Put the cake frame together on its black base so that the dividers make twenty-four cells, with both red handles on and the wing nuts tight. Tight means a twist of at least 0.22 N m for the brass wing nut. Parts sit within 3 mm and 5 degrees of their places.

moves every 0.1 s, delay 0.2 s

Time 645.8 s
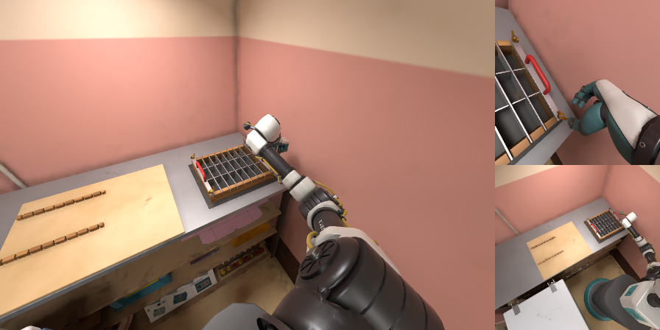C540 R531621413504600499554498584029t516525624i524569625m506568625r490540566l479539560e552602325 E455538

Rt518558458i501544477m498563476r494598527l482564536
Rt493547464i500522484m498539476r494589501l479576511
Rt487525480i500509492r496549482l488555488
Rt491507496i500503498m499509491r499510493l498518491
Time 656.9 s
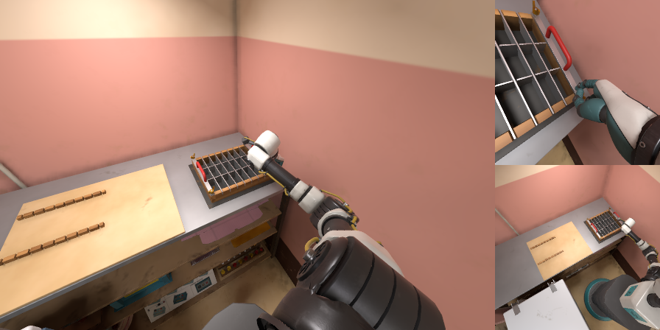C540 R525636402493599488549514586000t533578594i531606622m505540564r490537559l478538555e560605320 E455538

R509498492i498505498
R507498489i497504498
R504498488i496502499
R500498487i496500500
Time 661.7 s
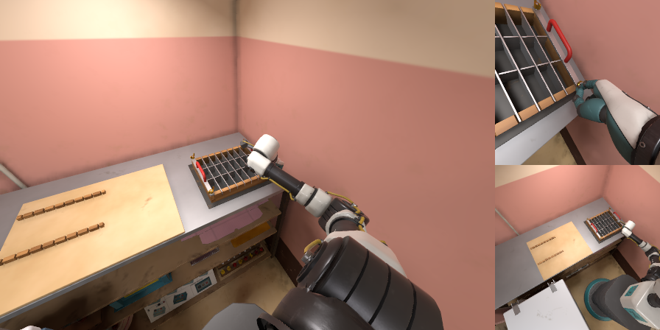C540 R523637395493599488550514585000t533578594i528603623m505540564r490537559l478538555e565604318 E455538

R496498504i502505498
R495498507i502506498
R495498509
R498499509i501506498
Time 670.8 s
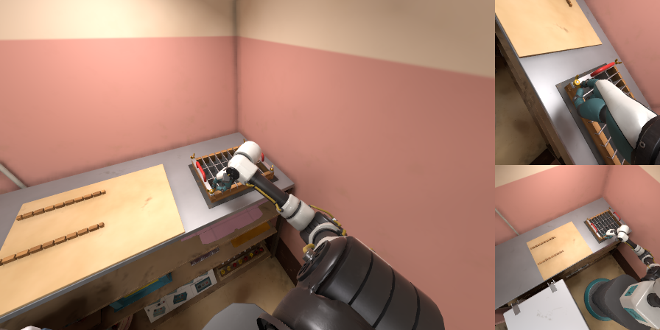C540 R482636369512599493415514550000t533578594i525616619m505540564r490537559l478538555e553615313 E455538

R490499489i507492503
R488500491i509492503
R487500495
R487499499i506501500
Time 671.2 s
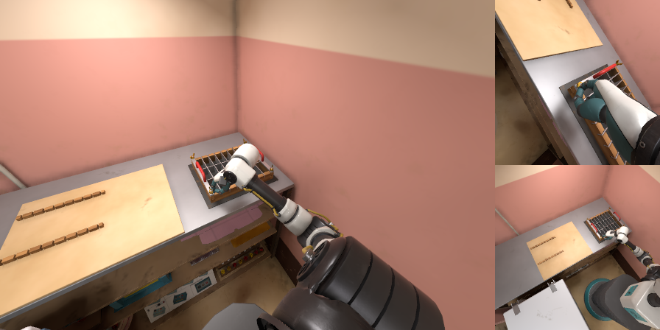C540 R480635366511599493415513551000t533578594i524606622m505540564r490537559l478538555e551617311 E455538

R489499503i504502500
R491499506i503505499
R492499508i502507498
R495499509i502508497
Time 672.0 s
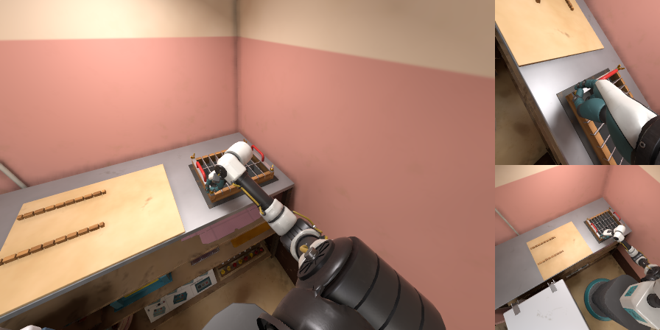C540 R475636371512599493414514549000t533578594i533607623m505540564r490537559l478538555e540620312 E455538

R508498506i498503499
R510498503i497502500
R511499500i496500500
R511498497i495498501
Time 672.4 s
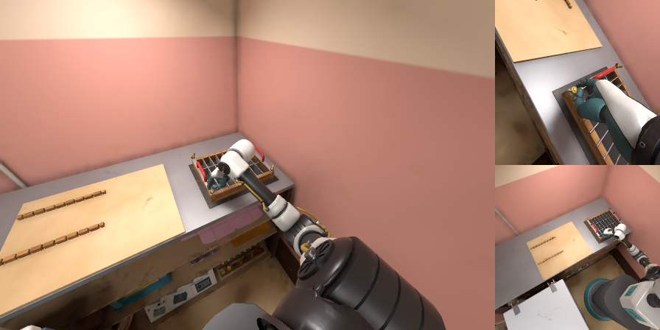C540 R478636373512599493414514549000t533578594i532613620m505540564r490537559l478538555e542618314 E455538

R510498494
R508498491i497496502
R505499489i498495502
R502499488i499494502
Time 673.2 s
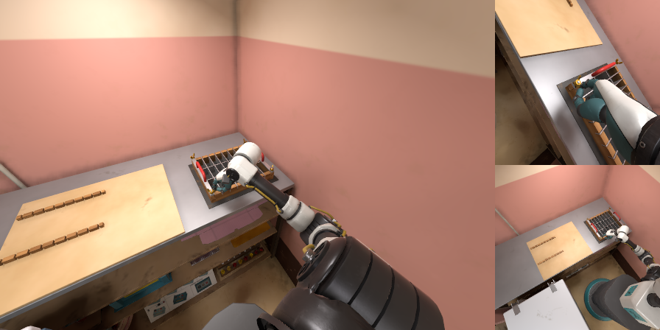C540 R482636369512599493415514550000t533578594i524613620m505540564r490537559l478538555e553615313 E455538

R499499496i506494502
hold
hold
R497499495i503499500
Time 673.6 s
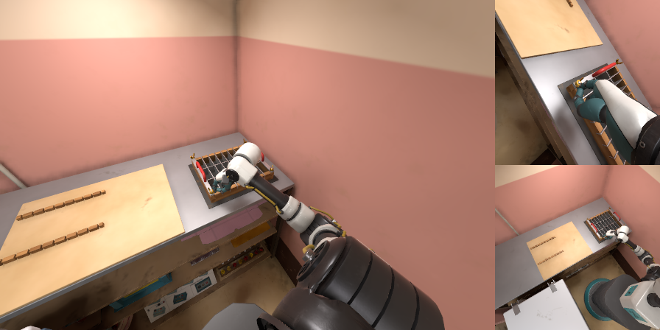C540 R482636368512599493415514551000t533578594i527608622m505540564r490537559l478538555e553616313 E455538

R495499492
R492499491i503501499
R490498492i504502499
R488498495
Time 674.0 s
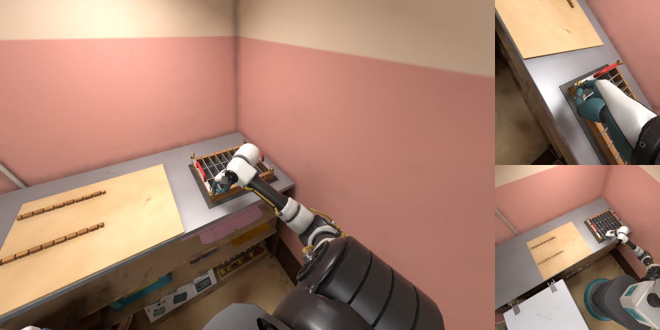C540 R481636367512599493415514550000t533578594i528606623m505540564r490537559l478538555e552616312 E455538

R488498499
R488499502i502505498
R489499505
R491499507i501507498
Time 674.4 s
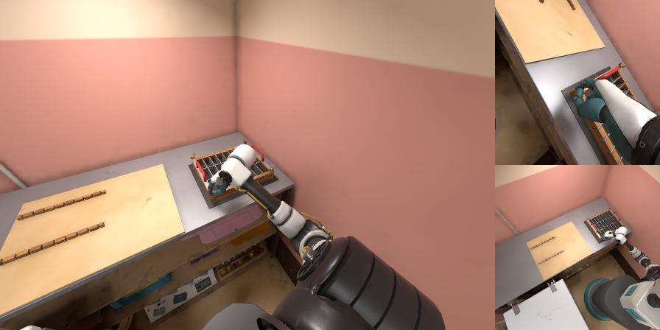C540 R477636366512599493415514550000t533578594i530605623m505540564r490537559l478538555e546620311 E455538

R494498509i500507498
R497498510i500506498
R500498510i499505498
R504498510i498504498
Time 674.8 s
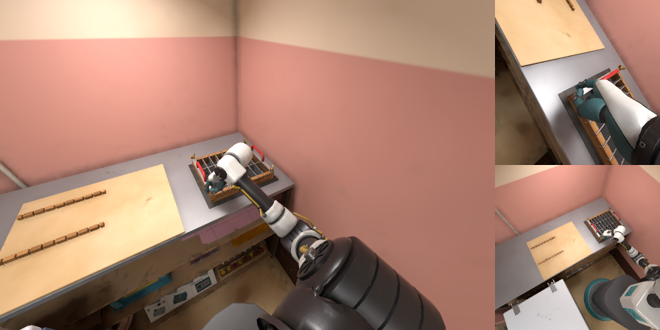C540 R475636369512599493414514549000t533578594i532609622m505540564r490537559l478538555e540621311 E455538

R506498508
R508498505i497501500
R510499502i496500500
R511499499i496499500
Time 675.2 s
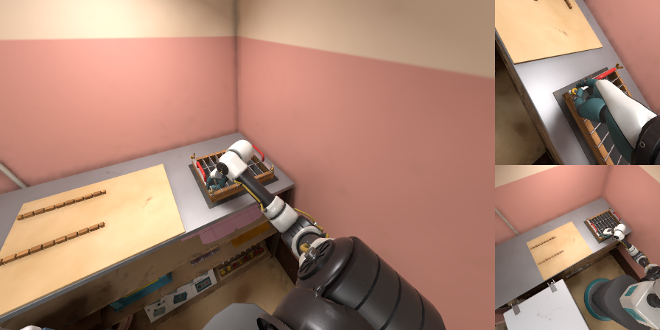C540 R476636373512599493414514549000t533578594i532614620m505540564r490537559l478538555e541619313 E455538

R511499497i496498501
R510499494i497498501
R508498491
R505498489i500495502
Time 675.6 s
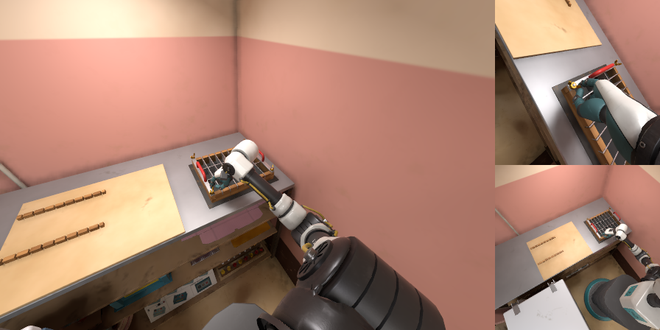C540 R480636373512599493414514550000t533578594i528617618m505540564r490537559l478538555e547617314 E455538

R502498488i500494502
R499499487i501494503
R497499487i501494503
R494499488i504493503
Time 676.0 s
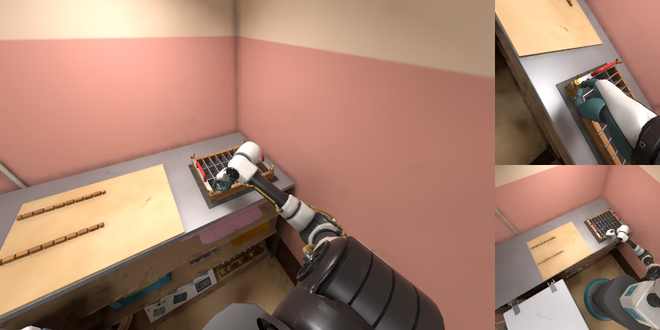C540 R482636369512599493415514550000t533578594i525614619m505540564r490537559l478538555e553615313 E455538

R491499489i507491504
R488500491i508492503
R487500494i508495501
R487499499i503499500
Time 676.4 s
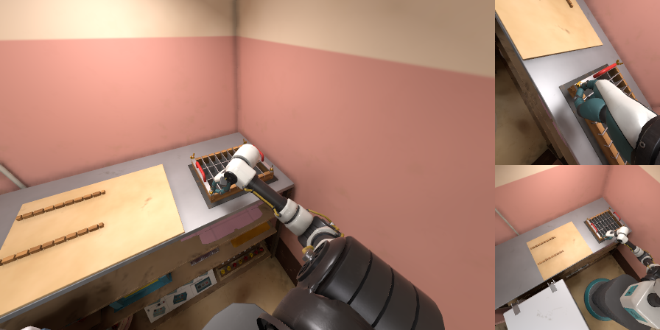C540 R480636366511599493415513551000t533578594i527604624m505540564r490537559l478538555e549618311 E455538

R488499503
R490499505i501503499
R492499507i501505499
R495499509i501506498
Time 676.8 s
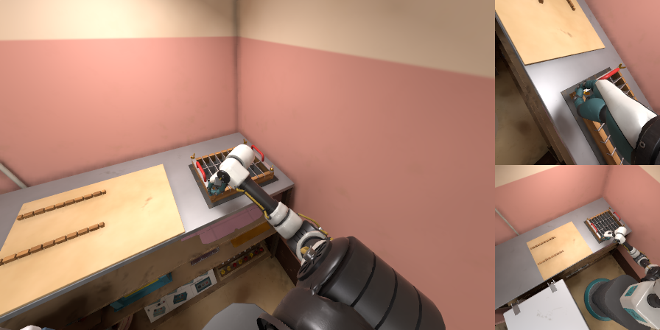C540 R476636367512599493414514550000t533578594i529601624m505540564r490537559l478538555e544621310 E455538

R497499510i500508498
R500499511i500509497
R503499511i499509497
R506498510i499508497
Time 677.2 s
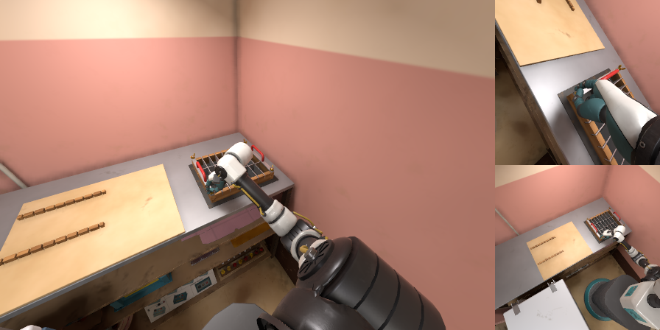C539 R475637370512599492414514549000t533578594i532605623m505540564r490537559l478538555e540621312 E455538

R508498507i498507497
R510498504i497505498
R511499500i496501499
R511498497i495499500
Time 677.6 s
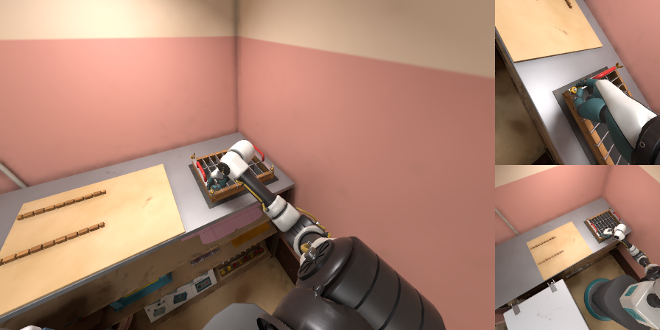C540 R477637373512599493414514549000t533578594i533615619m505540564r490537559l478538555e542619314 E455538

R510498494i495496502
R507498492i496494503
R506498490i497493503
R503498489i499492504
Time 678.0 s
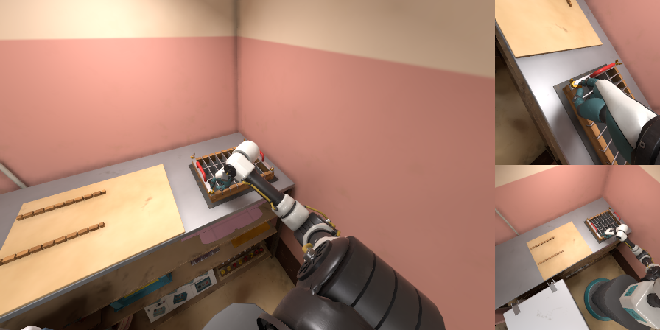C540 R481637372512599493414514549000t533578594i528618617m505540564r490537559l478538555e549616314 E455538

R500498488i500491504
R499498490i500489505
hold
Ri504489505
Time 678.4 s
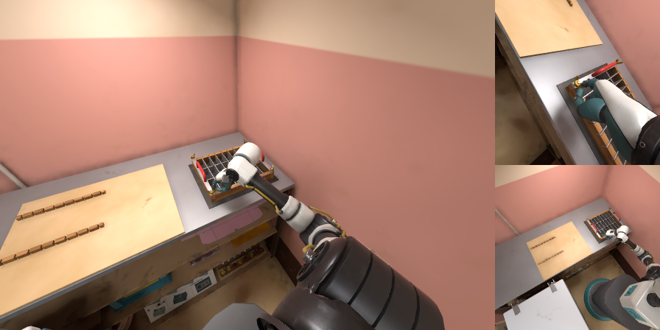C540 R482636369512599493415514551000t533578594i523619617m505540564r490537559l478538555e553616312 E455538

Ri505488505
Ri506487505
R499499498i507485506
R497499506i507484506
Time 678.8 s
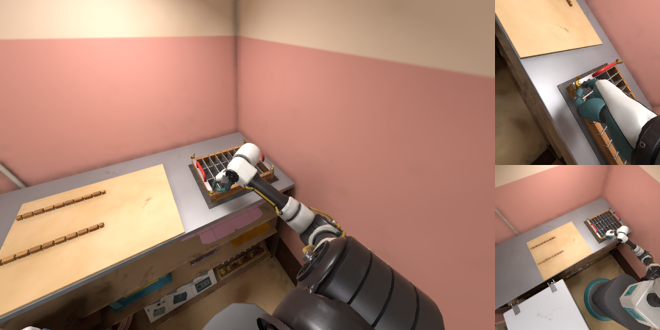C540 R482636368512599493415514551000t533578594i522618618m505540564r490537559l478538555e553616312 E455538

R496497509i507483506
R498491506i506485504
R500483501i505489503
R502476499
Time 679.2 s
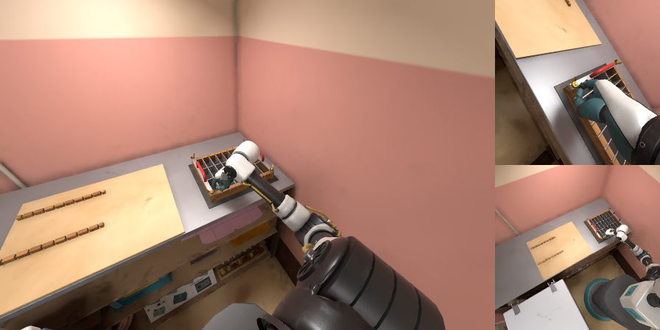C540 R481636372512599493415514551000t533578594i528607622m505540564r490537559l478538555e550616313 E455538

R503471497
R506467498i500504499
R507471499i497510497
R504482499i497510497
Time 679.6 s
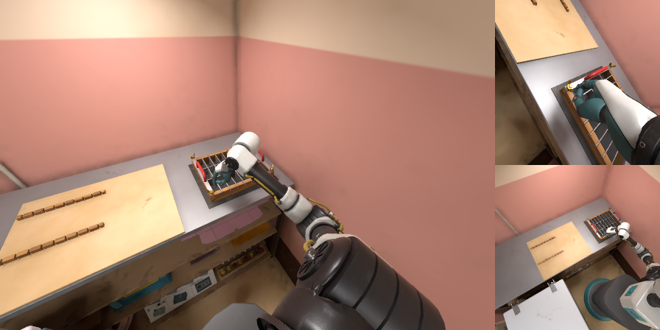C540 R482627372512599493414514550000t533578594i532598625m505540564r490537559l478538555e551612317 E455538

Ri498506498
R499498499
hold
hold
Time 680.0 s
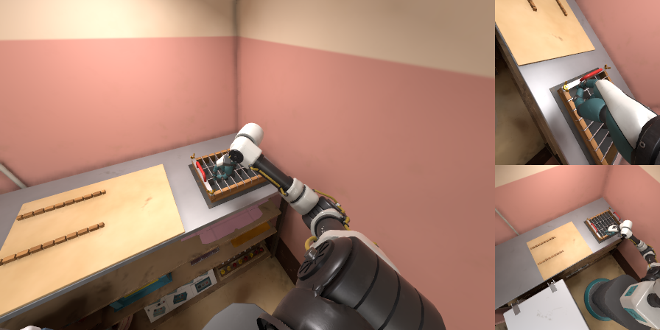C540 R483621372512599493414514550000t533578594i529609621m505540564r490537559l478538555e555607321 E455538

B504497502
B512492506
B523485510
B533479514
B540474518
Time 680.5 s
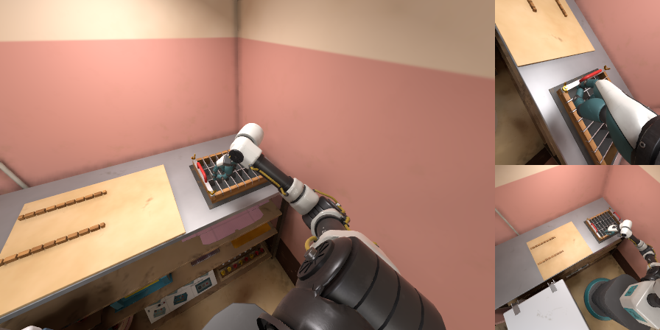C539 R483620373512599493414513550000t533578594i529609621m505540564r490537559l478538555e554607323 E455538

B543471520
B545470520
B542472519
B538476517
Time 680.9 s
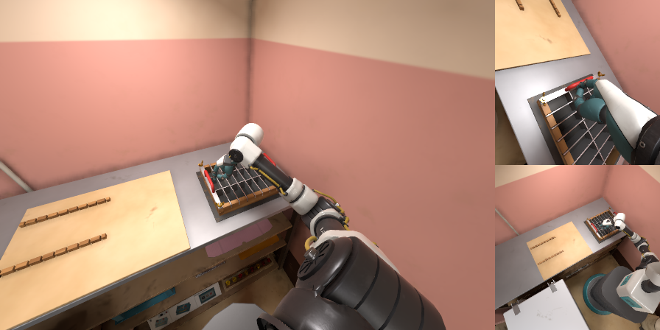C540 R483621372512599492414514550000t533578594i529609621m505540564r490537559l478538555e555607321 E455538

B532480515
B523485510
B513491506
hold
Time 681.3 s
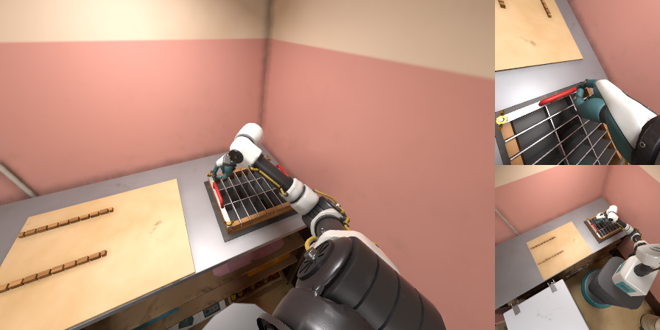C540 R483621371512599492414514550000t533578594i529609621m505540564r490537559l478538555e555606320 E455538

hold
hold
hold
hold
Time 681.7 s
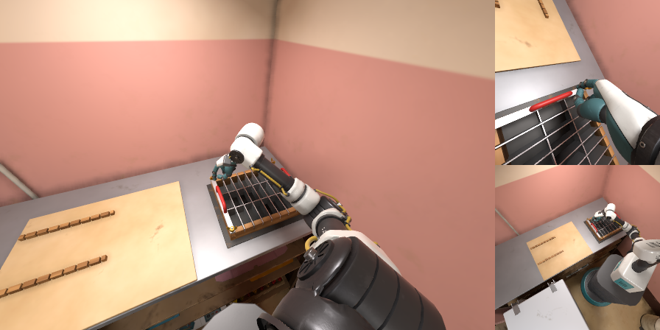C540 R483621371512599493414514550000t533578594i529609621m505540564r490537559l478538555e556606320 E455538

hold
hold
hold
hold
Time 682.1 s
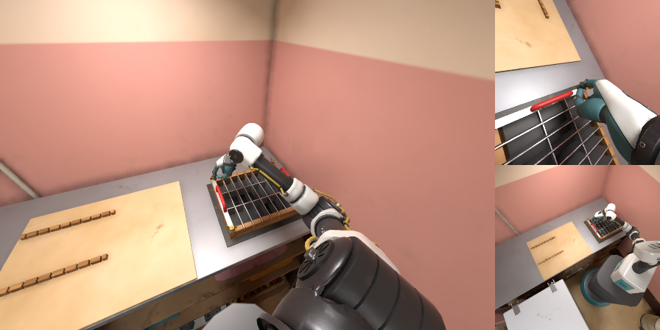C540 R483621372512599493414514550000t533578594i529609621m505540564r490537559l478538555e555607321 E455538

R494498517500493500500
R488498537500485500500
R483499547500481500500
R483499546501480500500
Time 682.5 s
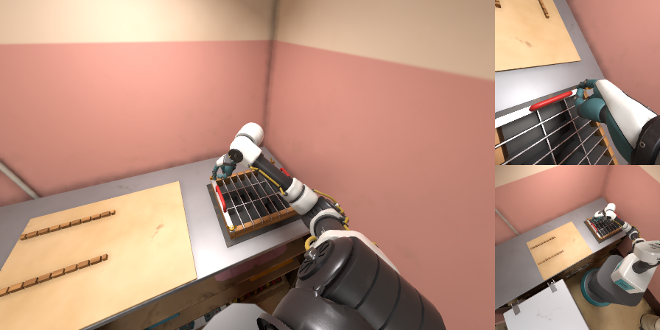C540 R483621374512599493413514547000t533578594i529609621m505540564r490537559l478538555e552607322 E455538

R485501542501482500500
R487504538501483500500
R491514525501488500500
R496524511
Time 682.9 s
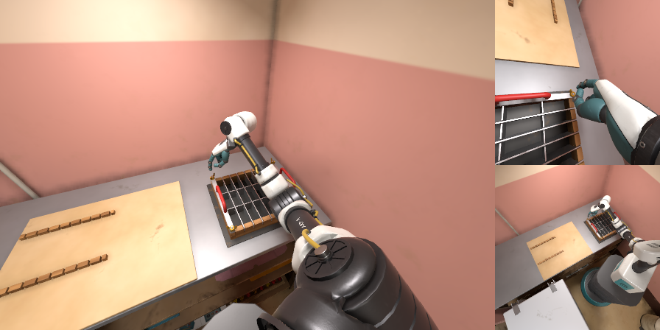C540 R477621393513599496404514522000t533578594i529609621m505540564r490537559l478538555e529604329 E455538

R500521502
hold
R501499498501500500500
R500498498
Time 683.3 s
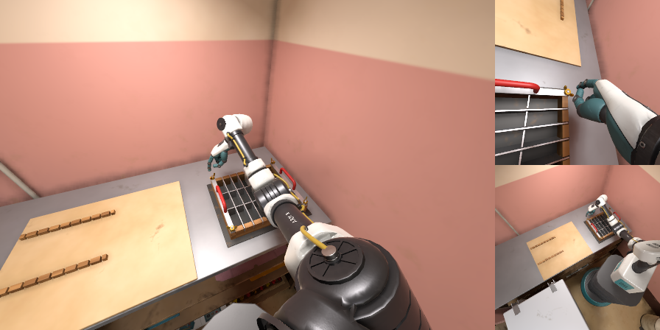C540 R474630400514599497402514512000t533578594i529609621m505540564r490537559l478538555e520600331 E455538

hold
hold
hold
hold
hold
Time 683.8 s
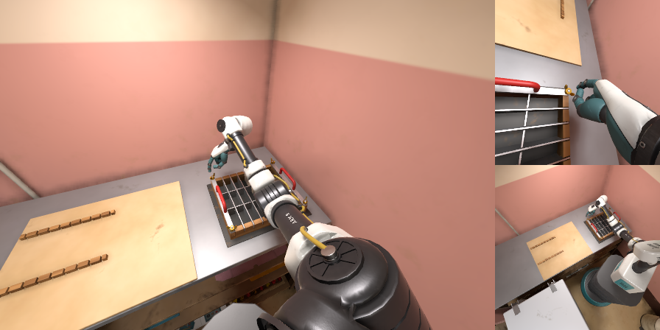C540 R474630400514599498402514512000t533578594i529609621m505540564r490537559l478538555e520601331 E455538

hold
hold
hold
R500497498
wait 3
R501504498
R501509498
R501512498
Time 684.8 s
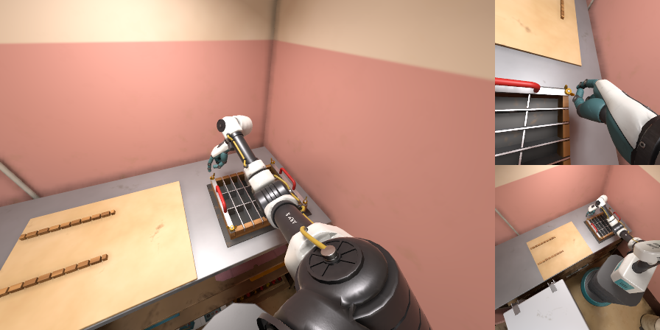C540 R474630400514599498402514512000t533578594i529609621m505540564r490537559l478538555e520601331 E455538

R501511498501499500500
R505506499
R508502499
R511499499
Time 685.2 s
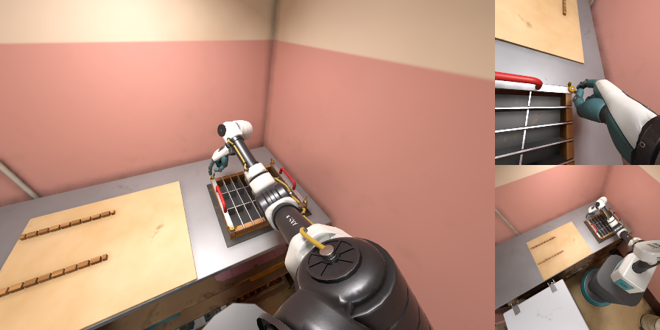C540 R475635400514599499402514511000t533578594i529609621m505540564r490537559l478538555e521602329 E455538

R511499497
R510498495
R509498492
R508498490
